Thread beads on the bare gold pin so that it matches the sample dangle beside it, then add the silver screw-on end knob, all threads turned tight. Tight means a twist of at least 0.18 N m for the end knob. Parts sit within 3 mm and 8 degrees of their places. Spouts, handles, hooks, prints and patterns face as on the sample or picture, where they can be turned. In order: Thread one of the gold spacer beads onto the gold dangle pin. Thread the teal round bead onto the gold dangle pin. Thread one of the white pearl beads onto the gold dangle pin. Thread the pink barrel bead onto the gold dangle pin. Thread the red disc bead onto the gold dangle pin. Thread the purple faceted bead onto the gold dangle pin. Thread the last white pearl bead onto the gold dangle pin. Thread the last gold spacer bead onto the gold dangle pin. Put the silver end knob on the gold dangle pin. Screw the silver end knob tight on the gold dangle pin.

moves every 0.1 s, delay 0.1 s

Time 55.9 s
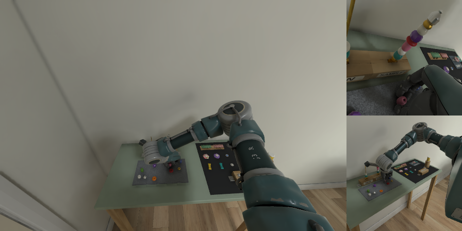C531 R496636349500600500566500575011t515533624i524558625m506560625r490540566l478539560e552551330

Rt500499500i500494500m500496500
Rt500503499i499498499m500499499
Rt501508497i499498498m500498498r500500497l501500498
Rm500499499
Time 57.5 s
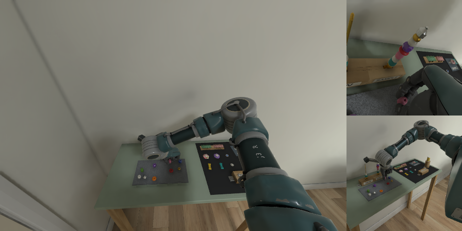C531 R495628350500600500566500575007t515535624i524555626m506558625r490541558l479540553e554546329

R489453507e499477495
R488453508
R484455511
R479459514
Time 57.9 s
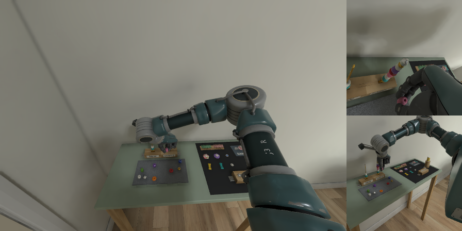C531 R491609353500600500567500575007t515535624i524555626m506558625r490542557l478541552e553536327

R473471518500500501500
R469485521
R469498522e467502503
R472504519
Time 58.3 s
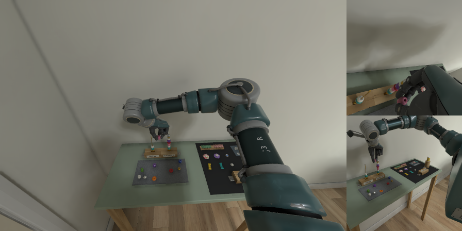C531 R481596361500600500567501575007t515535624i524555626m506558625r490542557l478541552e544532327

R479505514
R487504508
R494502503
hold
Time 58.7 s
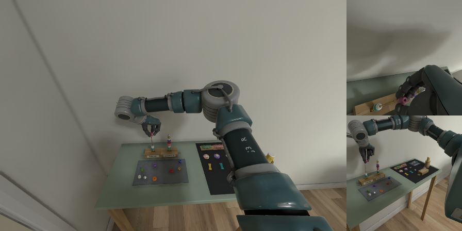C531 R472598367500600499567501575007t515535624i524555626m506558625r490542557l478541552e535534328

hold
hold
R498503501
R497506502
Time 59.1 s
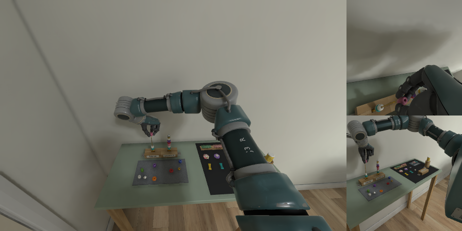C531 R471598368499600500567501575007t515535624i524555626m506558625r490542557l478541552e534535328

R497507502
R498507500
R499507499
R500508498
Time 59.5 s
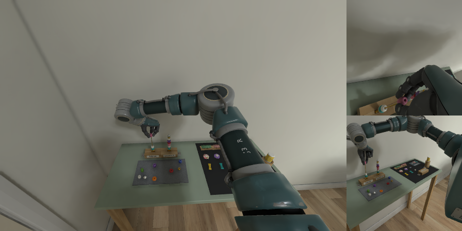C531 R470602369499600500567501575007t515535624i524555626m506558625r490542557l478541552e533536328

R500512498
R500518499
R500523499500500499500e495510502
R500524498
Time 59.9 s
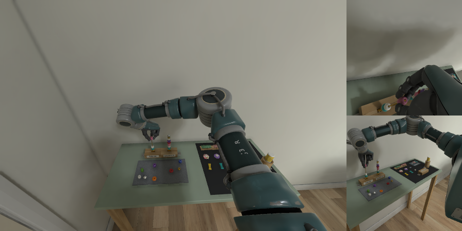C531 R470608369499600500567501575007t515535624i524555626m506558625r490542557l478541552e532539329

R499520498
R499517498
R499513499501500500500
R500511498
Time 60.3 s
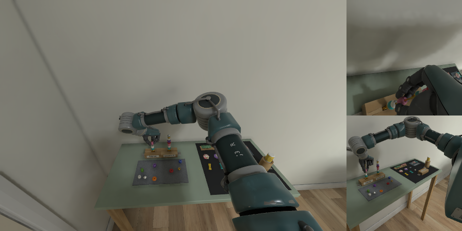C531 R470616369500600500567500575007t515535624i524555626m506558625r490542557l478541552e531543330

hold
R500501499
R499499499
hold
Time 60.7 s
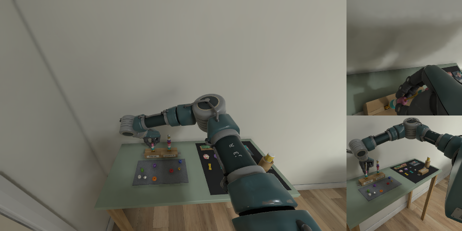C531 R470619369500600500567500575007t515535624i524555626m506558625r490542557l478541552e531545330

hold
hold
Rt501504499i499498499m500498499
Rt500499500i500499500m500499500
Ri500501500m500501500
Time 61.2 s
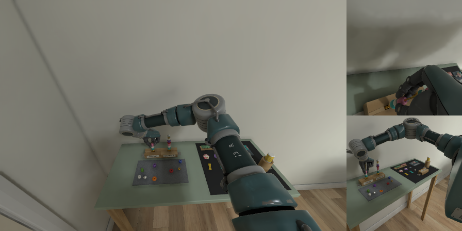C531 R470619369500600500567500575007t515535624i524556626m506558625r490542557l478541552e530545330

Rt500498500i500502500m500502500
Rt500498500i500503500m500503500
Rt500497500i500503500m500503500
Rt500495500i500509500m500506500r500500502l500499502
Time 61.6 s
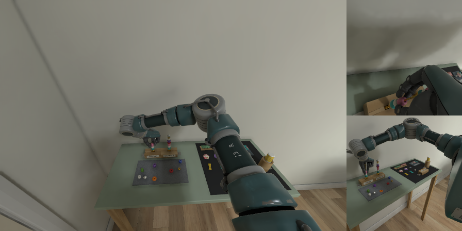C531 R470619369500600500567500575012t515532625i524558626m506561625r490542557l478541552e530545330

Rr500500504l501498503
Ri500506500r500499503l501498506
Rt500499500r500497504
Rr500498504
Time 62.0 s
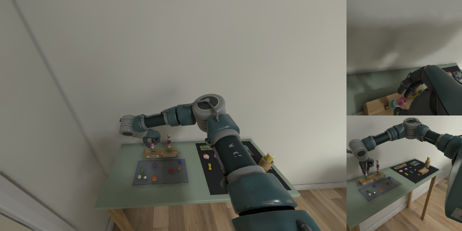C531 R470619369500600500567500575023t515528625i524566626m506566625r490541561l479539556e530545330

Rr500499503l500500502
R501499498
R504499497r500501501
R508499493r500501501
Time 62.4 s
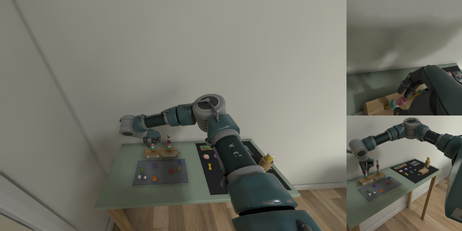C531 R471619368500600500567500575024t515527625i524566626m506566625r490539564l479539559e531545330

R512500489r500501501
R513500488
R510499490r500500501e508497500
R506499493e506495499
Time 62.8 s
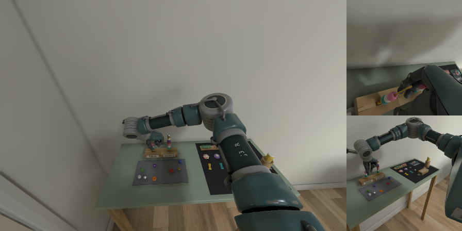C531 R475619365500600500567500575024t515527625i524566626m506566625r490540565l479539559e535544330

Re500499500
R500500498
hold
hold
Rt500499500i499502500m500499500
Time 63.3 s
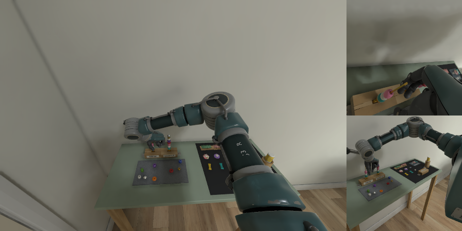C531 R476619364500600500567500575024t515527625i524566626m506566625r490540566l479539559e537543330

Rt500491502i499511502m499493496
Rt500477502i497526502m499479476
Rt500466499i494533499m500478459
Rt500469497i494528496m501487462
Ri494515496m501496475
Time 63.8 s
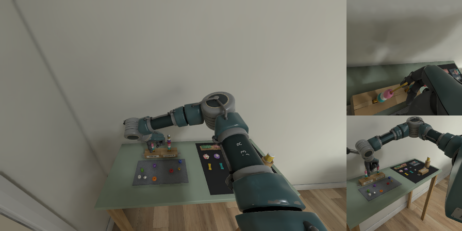C531 R476619364500600500567500575045t515508627i521590628m505546603r490540566l479539559e537543330

Rm501499489
Ri498502499m500499494
Rm500501496
R500499496t500509501i499495501
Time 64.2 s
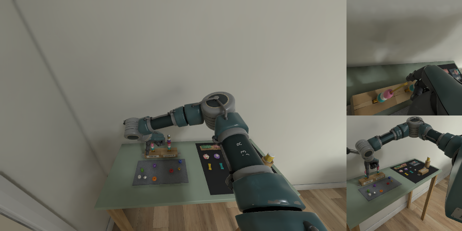C531 R476619364500600500567500575070t515488623i515605624m506542577r490540566l479539559e537543330

R500499490t500515501i500490501
R502500481500499500500t500515499i500488501
R506502470t500512494i500491500
R512506462500497500500t500511487i500491491
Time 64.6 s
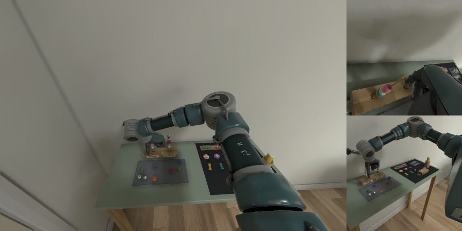C531 R477619360500600500566500575052t515501624i515594626m506543574r490540566l479539559e538543330

R518509457500494500500t501511484i500490486e517499499
R523513457500492500500t501509488i501489483e522500499
R526515459499491500500t501511493i501490489e521502498
R524519471499491499500i502490495
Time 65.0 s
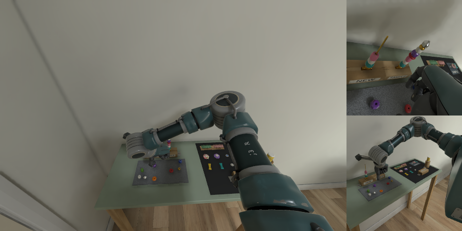C531 R484622344500600501560500580031t516515609i515580613m506543574r490540566l479539559e545543330

R519524490500493499500t500505498i501495497m500500499r500500499
R512523504500496500500t500499500i500498500m500501500r500501500
R505516510t501500500i500498500m500501500
R501507508m500500501r500500501
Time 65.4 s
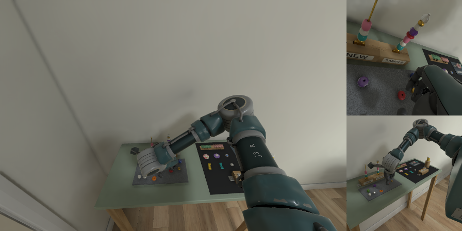C531 R493631338500600500552500585020t516523606i517572607m506544574r490540565l479539559e552546330

R499502503t500502500i500499500
Rt500509498i501492497m500499498r500500498l500500499
Rt500501500i500499500m500500499r499500500l500500501
Rt500504499i500495499m500500498r500500499l500500499
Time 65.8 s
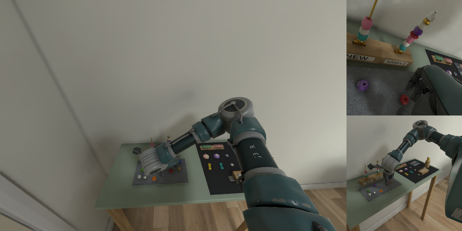C531 R493633340500600500552500585017t517524606i517569607m506544574r490540566l479539559e552548330

R502501499t500496501i499504502m500500501r500500501l500500501
R505504500
R509509501t500497501
R513513502i500501500
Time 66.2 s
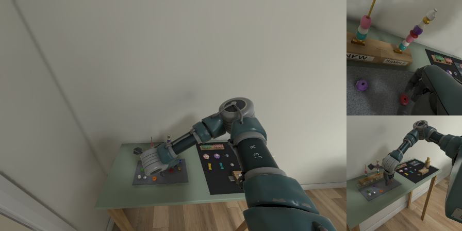C531 R494634340500600500552500585016t517525606i517569608m506543574r490540566l478539559e553548330

R512514502500500499500
R507512501
R502509499
R500504499
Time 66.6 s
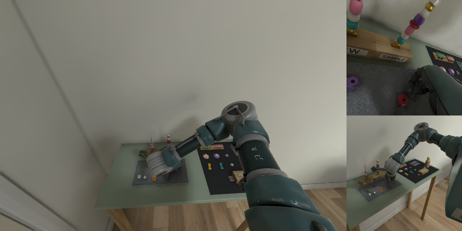C531 R498640341501600500552500586018t517524606i517570608m506543574r490540566l478539560e556551330

hold
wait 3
Rt500505500i500495500
hold
hold
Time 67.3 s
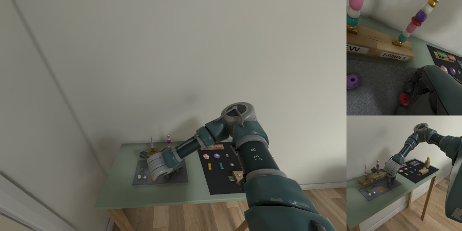C531 R498641342501600500552500585017t517524606i517569607m506543574r490540566l478539560e556552330

Ri501495500
Rt501501500i501495500
Rt501502500
Rt500503500
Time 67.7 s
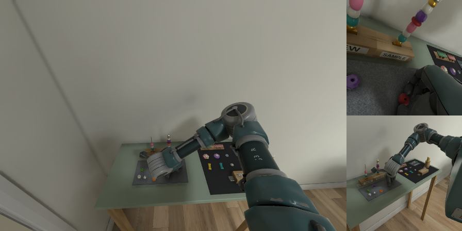C531 R498641342501600500552500585009t517529607i518563608m506543574r490540566l478539560e556552330

Rt500501499i500499499l501500499
R500500499t500502498i500497498m500500497r500500497l501500497
R500501499
Rt500503499i500496499m500500497r500500497
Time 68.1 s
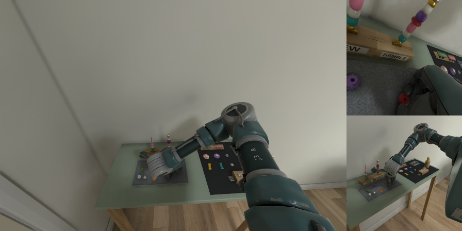C531 R498641342501600500552500585008t517530606i518562607m506543574r490540566l479539559e556552330

Rm500500497r500500497l501500497
Rm500500497r500500497
Rm500500497
Rm500500497r500500497l500501498
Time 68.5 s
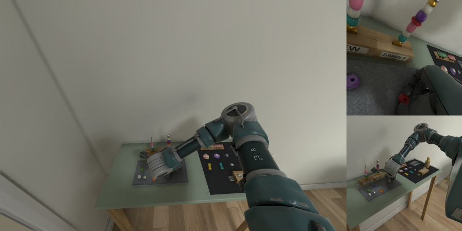C531 R498641342501600500552500585006t518531606i518561607m506543569r490540561l479539555e556552330

hold
Rm500500497r500501498
hold
Rm500501498l500501499
Rr499501499
hold
R500497499
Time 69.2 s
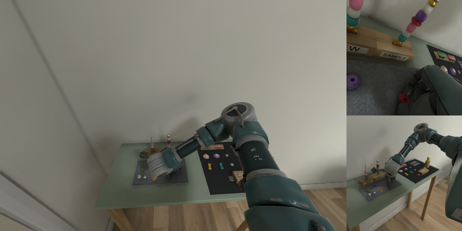C531 R498641342501600500552500586006t518531606i518561607m506544564r490541558l479541553e556552330

R500492499
R498482500
R496471501500501500500
R492462505500503500500e502479497
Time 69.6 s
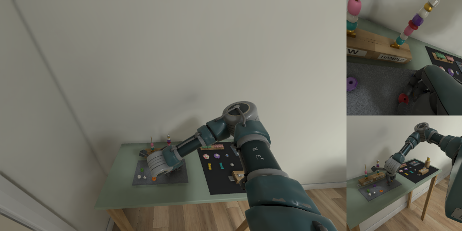C531 R498637342501600500552500585006t518531606i518561608m506544564r490541558l479541552e557550329

R488456510500505500500e497476497
R484453514500506500500e494476497
R484452515500506500500e492479497
R482453516500507500500i501495498r500501499e489479497
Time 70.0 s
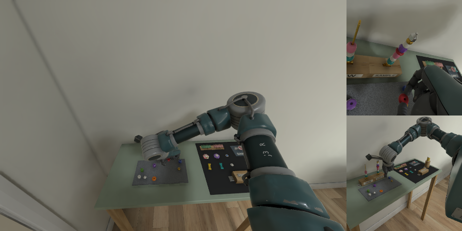C531 R494620346500600500557500582006t518531606i518561608m506544564r490541558l479541552e556541328

R479456518500507501500e483482498
R475465522500506500500e478488500
R472477526500504500500e472493501
R471491528500502500500
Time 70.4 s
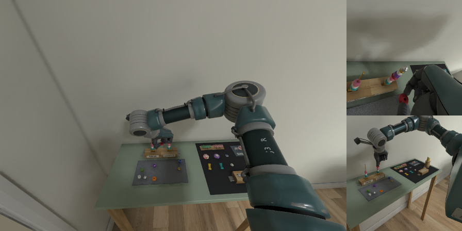C531 R485602354500600500565500576006t518531606i518561608m506544564r490542557l479541552e549534327

R472500528
R476505522
R483506514
R491504507
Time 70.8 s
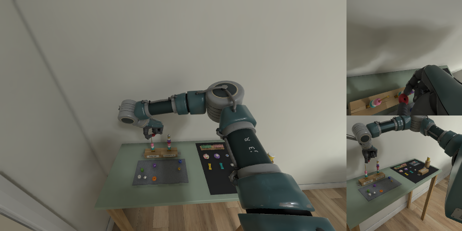C531 R474601365500600499566501575006t518531606i518561608m506544564r490542557l479541552e537535328

R497501502
hold
hold
R499504501
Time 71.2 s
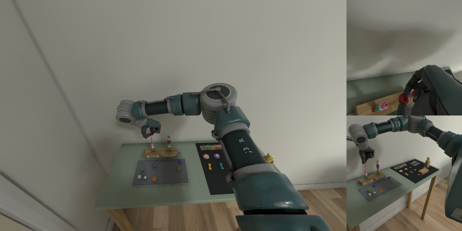C531 R472602368500600499566501575006t518531606i518561608m506544564r490542557l479541552e534536328

R498508502
R498510502
R499508500
R500508499
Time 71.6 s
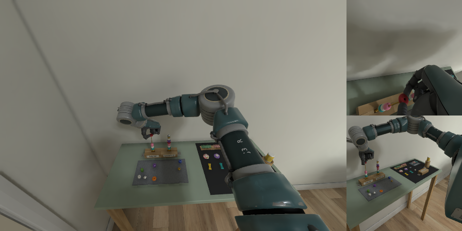C531 R471605369500600499566501575006t518531606i518561608m506544564r490542557l479541552e534538329

R500509498
R500513499
R499515498501500500500e496505501
R499517498
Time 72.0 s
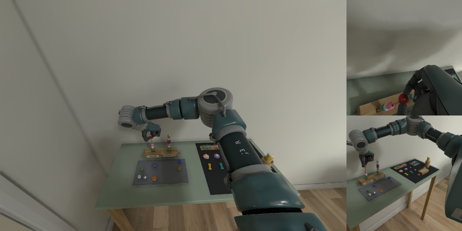C531 R471609369500600500566501575006t518531606i518561608m506544564r490542557l479541552e533540329

R499517498t498501499i501495497
R500515498
R500512498
R500507498
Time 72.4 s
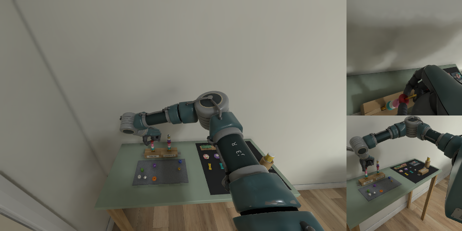C531 R471616369500600500566500575006t517531606i518561608m506544564r490542557l479541552e532543330

hold
hold
Rt500501499i501497498
Rt500501500i500499500
Rt500499500i500501500
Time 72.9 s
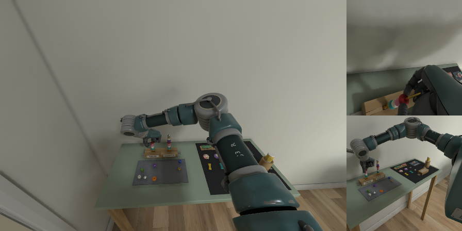C531 R471618368500600500566500575007t517531606i518561608m506544564r490542557l479541552e532544330

Rt500498500
Rt500497500i500502500
Rt500497500i500503500
Rt500495501i499507500m500499502r500500502l500500502
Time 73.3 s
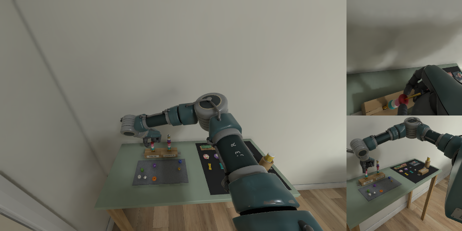C531 R471618368500600500566500575009t517529606i518562608m506544564r490542557l479541552e532544330

Rt500497500m500499506l500499502
Rm500500506r500498506l500498505
Rm500500506
Rm500500505r500500504l501499504
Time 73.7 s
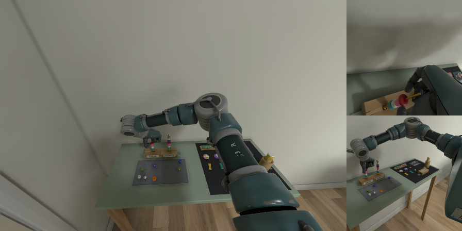C531 R471618368500600500566500575016t517525607i517569608m506543569r490542560l478540555e532544330

Rr500500502
Rr500500502l501500502
R503499496
R507499491r500500502l500500501
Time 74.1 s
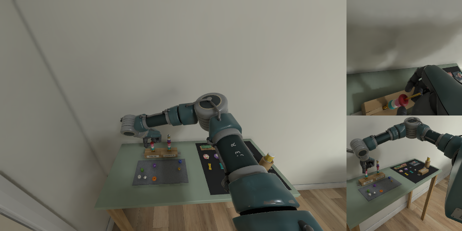C531 R471618368500600500566500575016t517525607i517569608m506543574r490541564l479539559e532544330

R511498480
R513499470e514493499
R511500463
R507500461
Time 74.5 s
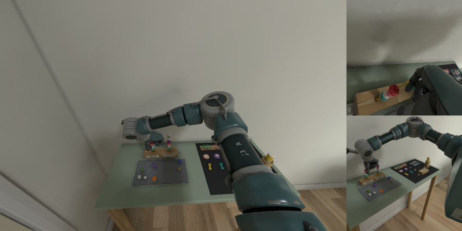C531 R476618361499600500566500575016t517525607i517569608m506543574r490541566l479539560e537542330

R503500469
R501500480
R500500490
R500500496
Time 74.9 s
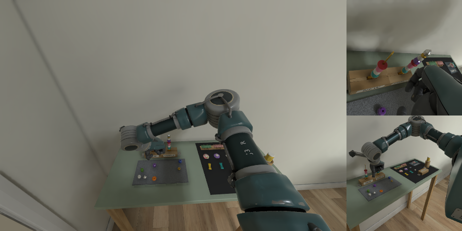C531 R478618349499600501566500575016t517525607i517569608m506543574r490541566l479539560e539541330

R500500499
hold
hold
Rt501498504i499504506m500500505
Rt501488513i500515515m499505523
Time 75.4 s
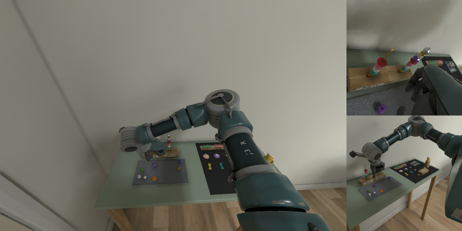C531 R478618348500600500566500575016t517525607i517569608m506543574r490541566l479539560e539541330

Rt500475517i501528516m498528544
Rt499468512i506528510m499552544
Rt499475505i505520502m499553528
Rt498487500i506509500m502539509
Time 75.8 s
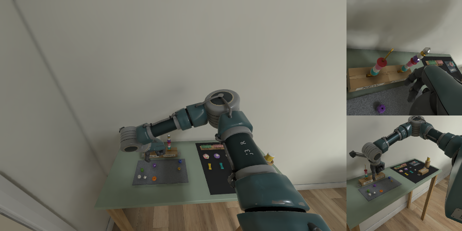C531 R478618348500600500566500575063t517502624i518596625m504566617r490541566l479539560e539541330

Rt498494499i503504500m502519501
hold
R499500499t500503501i500494501m501497499
R495504498t500510501i500489501m500490499
